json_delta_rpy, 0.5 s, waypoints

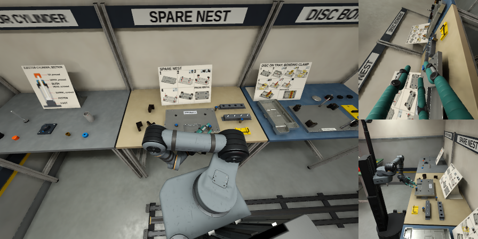R 406 -152 114, 52 -85 -4, -75 -43 -50, 46. Base. Head -17 52. Camera 13 147 786, 59 -18 -78, -29 -96 0

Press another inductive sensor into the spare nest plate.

{"arm": {"position": {"x": 5.3, "y": -7.5, "z": 29.1}, "rotation": {"roll": 21.2, "pitch": 12.6, "yaw": 2.1}}, "base": {"forward": 0.0, "left": 0.1, "turn_left": 0.0}}
